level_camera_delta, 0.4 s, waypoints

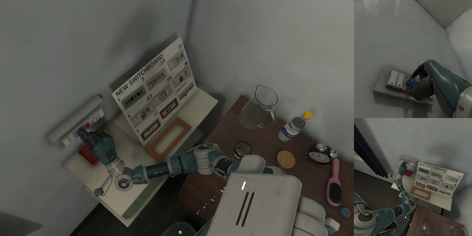R -250 811 382, -79 0 61, 12 -98 16, 16, tips 15 26 124, 16 68 125, 6 45 63, -10 43 56, -22 42 51. Base. Camera 1011, 9 86 50, 99 -11 0

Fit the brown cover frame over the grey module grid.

R500500500500500500513t500491500i499508500m500500507r500498506l501498505 B500500500
